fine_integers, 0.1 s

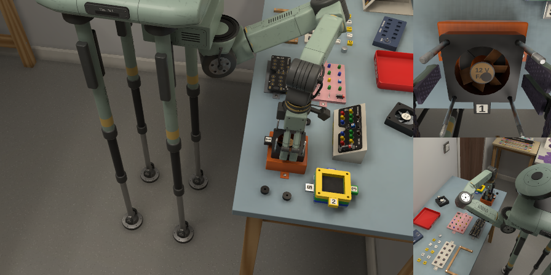R 488 -267 71, 0 1 -100, 5 -100 -1, 102. Base. Camera 443 -1081 1025, -15 63 -77, 98 22 0
48811,-26669,7109,-31351,-850,19,10221,0,0,0

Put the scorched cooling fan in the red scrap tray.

48811,-26669,6209,-31370,-803,13,10220,-6,-17,0
